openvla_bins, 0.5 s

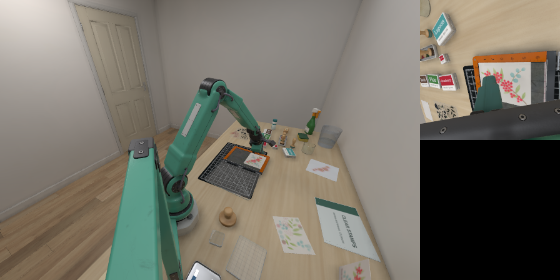R 309 72 915, 43 57 70, -35 82 -45, 0. Camera 613, 0 -87 -49

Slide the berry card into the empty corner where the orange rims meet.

131 144 145 132 130 129 0
